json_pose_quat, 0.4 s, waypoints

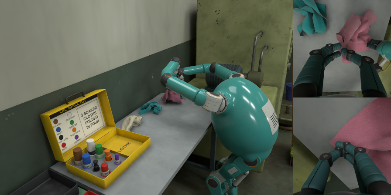R 563 -221 867, -1 0 -100, 36 93 0, 0, tips 0 11 139, 12 -8 142, -12 -7 142. L 549 -51 1010, 22 -4 -98, 12 -99 7, 0, tips 0 6 141, 12 -10 145, -12 -10 145. Base. Camera -412 1448 1643, 59 -72 -37, -79 -61 -6
{"right": {"position": [0.563, -0.221, 0.867], "rotation": [0.003, -0.185, -0.983, -0.001], "gripper": 0.000, "thumb": [0.000, 0.011, 0.139], "index": [0.012, -0.008, 0.142], "middle": [-0.012, -0.007, 0.142]}, "left": {"position": [0.549, -0.051, 1.010], "rotation": [0.028, 0.992, 0.065, 0.108], "gripper": 0.000, "thumb": [0.000, 0.006, 0.141], "index": [0.012, -0.010, 0.145], "middle": [-0.012, -0.010, 0.145]}, "base": [0.000, 0.000, 0.000]}

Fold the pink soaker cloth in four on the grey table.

{"right": {"position": [0.563, -0.222, 0.882], "thumb": [0.000, -0.011, 0.145], "index": [0.012, 0.011, 0.146], "middle": [-0.012, 0.012, 0.146]}, "left": {"position": [0.548, -0.051, 1.010], "thumb": [0.000, -0.016, 0.128], "index": [0.012, 0.010, 0.134], "middle": [-0.012, 0.012, 0.134]}}
